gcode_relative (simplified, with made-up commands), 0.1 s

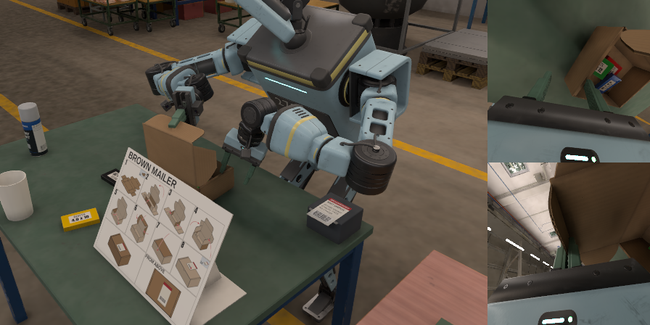R 557 -55 206, 83 54 -15, -16 -3 -99, 2. L 448 66 68, 14 -30 -94, 44 -84 33, 63. Base. Camera 1154 882 727, -58 -64 -50, -74 67 0

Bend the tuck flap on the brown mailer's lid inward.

T1 G91 G1 X1.3 Y1.0 Z-2.1 A0.8 B-3.9 C0.1 S0.1
T2 G91 G1 X0.0 Y0.0 Z0.0 A0.0 B0.0 C0.0 S62.8
